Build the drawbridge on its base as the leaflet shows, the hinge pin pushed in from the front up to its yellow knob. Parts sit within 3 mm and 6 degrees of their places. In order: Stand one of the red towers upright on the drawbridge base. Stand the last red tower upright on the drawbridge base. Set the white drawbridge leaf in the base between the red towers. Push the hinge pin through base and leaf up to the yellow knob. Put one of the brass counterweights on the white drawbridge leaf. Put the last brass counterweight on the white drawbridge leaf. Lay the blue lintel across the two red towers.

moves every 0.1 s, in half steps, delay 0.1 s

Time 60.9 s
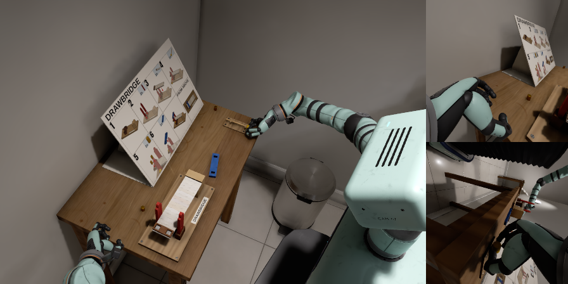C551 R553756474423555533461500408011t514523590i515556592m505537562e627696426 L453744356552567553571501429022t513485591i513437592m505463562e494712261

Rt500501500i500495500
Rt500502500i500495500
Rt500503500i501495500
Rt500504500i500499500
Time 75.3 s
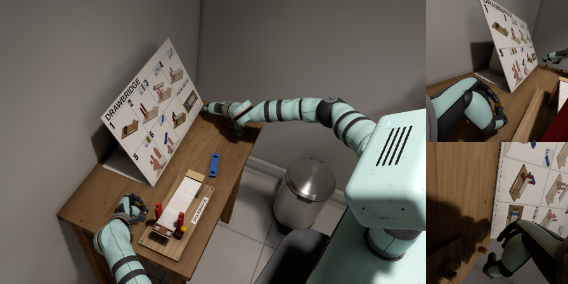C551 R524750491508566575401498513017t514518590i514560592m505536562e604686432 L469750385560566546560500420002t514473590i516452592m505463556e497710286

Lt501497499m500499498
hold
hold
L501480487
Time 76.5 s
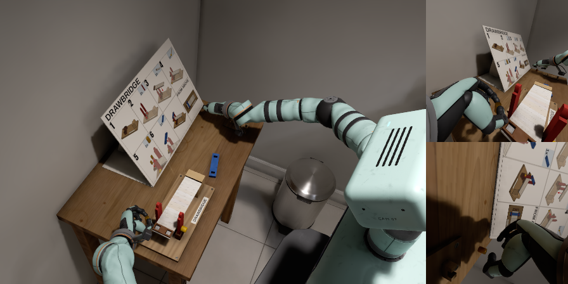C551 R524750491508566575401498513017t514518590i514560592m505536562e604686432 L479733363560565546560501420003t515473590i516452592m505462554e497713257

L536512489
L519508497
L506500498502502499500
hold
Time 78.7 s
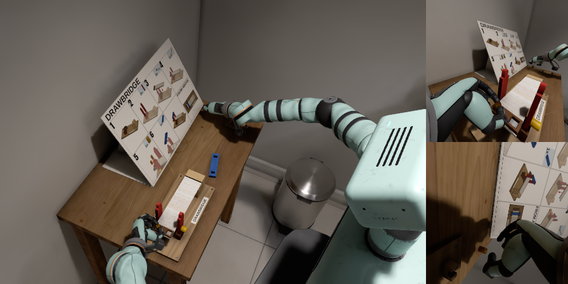C551 R524751493509566575401498513017t514519590i514559591m505536562e602687431 L483739362560565546560500420003t515473590i516452592m505462554e500716256

R503506527501502497500t500502500i500497500m500500499 Lt500502500i500498500
R503502515501502497500t500501500i500500501m500500501 L501496497t500502500i500497500
Ri500498499m500499500 L500496496t500503500i500497500
Ri500501500m500500501 L495492489t500504500i499494500m500501503
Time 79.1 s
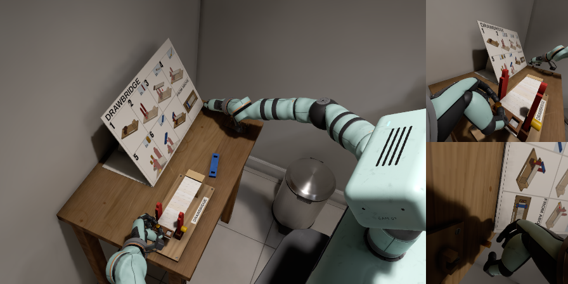C551 R524753498511566575401500514014t514521590i514557592m505537562e598687430 L483738362560565546560500420006t515475590i515450592m505462554e500716255

L486488478t500502500m500500505
L467482464501502502500i499496500m500500505
L448478453499502503500t500499500m500500505
L437478446499500503500
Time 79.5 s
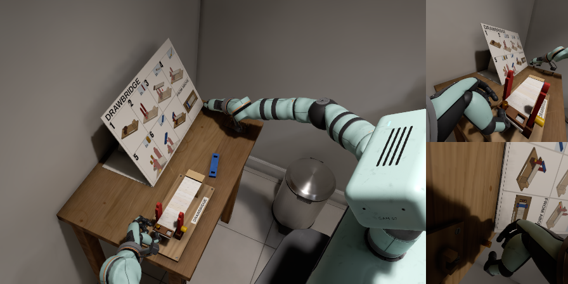C551 R524753498511566575401500514014t514521590i514558591m505537563e598687430 L477736356560566545559501420012t515478590i514444592m505463559e497712251

L433480443
L446486454501502502500m500500501
L465490468m500500501
L482492483
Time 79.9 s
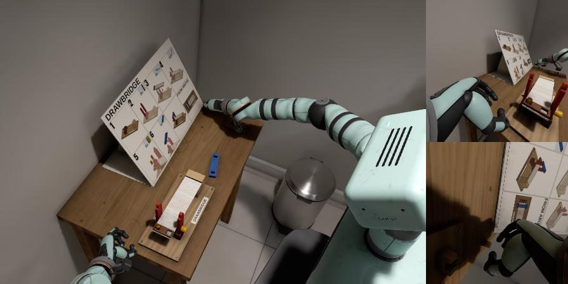C551 R524753498511565575401500514014t514521590i514558591m505537563e598687430 L464733345559567545559502419011t515477590i514444592m505463562e494708246

L497496495498500501500
hold
hold
hold
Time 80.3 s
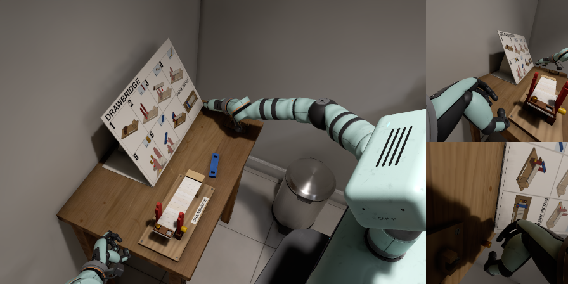C551 R524753498511565575401500514014t514521590i514558591m505537563e598687430 L463733344559567545559502419011t515477590i514444592m505463562e493707246

hold
hold
L502498499
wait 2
R500506500
R500514500500498500500
R502514499
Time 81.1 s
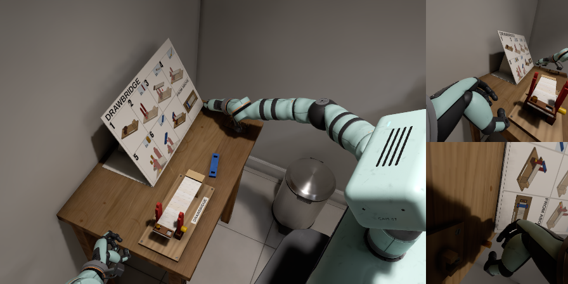C551 R524754498511566575401500514014t514521590i514558591m505537563e597688429 L463733344559567545559502419011t515477590i514444592m505463562e493707246

R501510497
hold
hold
hold
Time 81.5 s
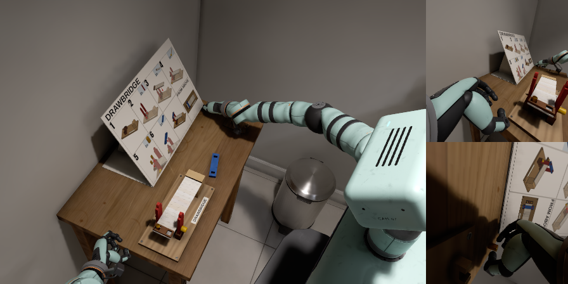C551 R524756498510566575401500514014t514521590i514558591m505537563e596689428 L463733344559567545559502419011t515477590i514444592m505463562e493707246

hold
Rt500502500i500497500
Rt501505500i501495500
hold
Ri500495500
Rt500502500i500495500
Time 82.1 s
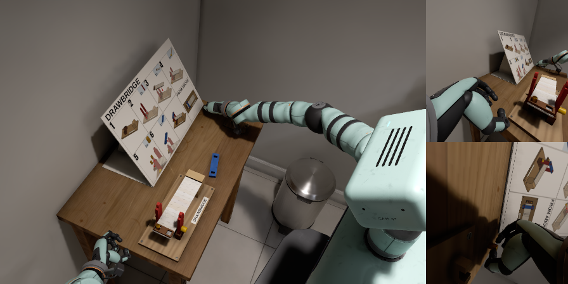C551 R524756498510566575401500514007t515525590i515553591m505537563e596689428 L463733344559567545559502419011t515477590i514444592m505463562e493707246

Ri500495500
Rt500502500i501495500
Rt500503500i501495500
Ri501495500
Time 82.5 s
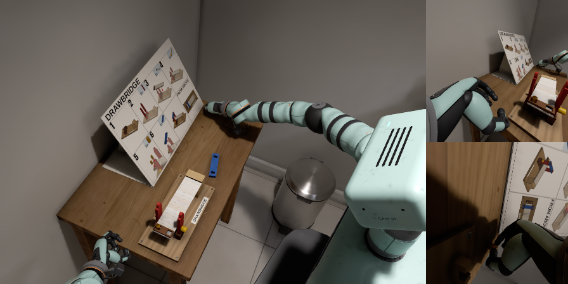C551 R524756498510566575401500514003t515527591i516547592m505537563e596689428 L463733344559567545559502419011t515477590i514444592m505463562e493707246

Rt500500499i500499499m500500499
R502498499t500503498i500497497m500500497
hold
Rt501505498i501495498m500500497
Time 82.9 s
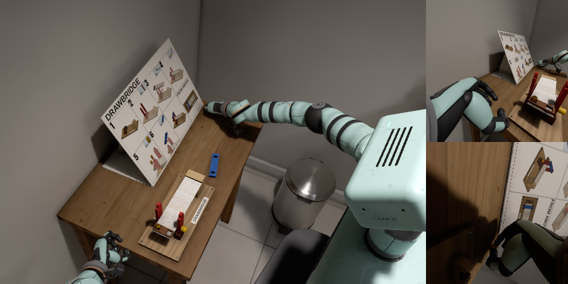C551 R524757498510566575401500514003t515527590i515547592m505537560e596689428 L463733344559567545559502419011t515477590i514444592m505463562e493707246

R503490498m500500497
R503482498
R502474499t500503499i500497498m500500497
R501470497
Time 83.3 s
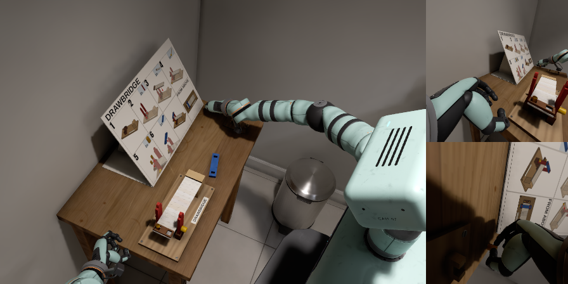C551 R524754498510565575401500514003t515527590i516547592m505537557e597688430 L463733344559567545559502419011t515477590i514444592m505463562e493707246

R501472497m500500499
R502478499
R502486499m500500501
hold
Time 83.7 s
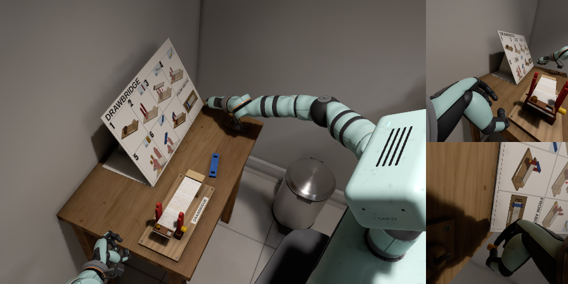C551 R524750498510565575401500514003t515527590i515547592m505537556e599685431 L463733344559567545559502419011t515477590i514444592m505463562e493707246

hold
R499476487498494501500
R493458471498488501500
R486448449497486499500e526460519
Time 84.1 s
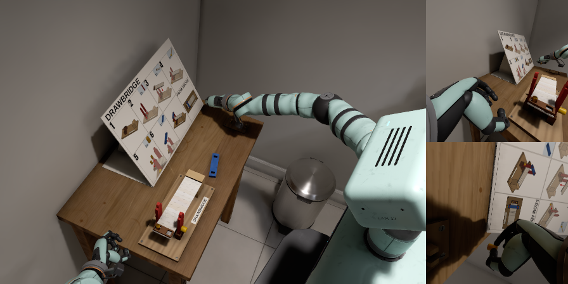C551 R523745495507566575400500509003t515527590i515547592m505537557e603682433 L463733344559567545559502419011t515477590i514444592m505463562e493707246

R480444428496486500500e524458518
R474446415496488500500e519468511
R472450409497490502500t501504498i501496498e510478508
R470452405497490502500m500500499
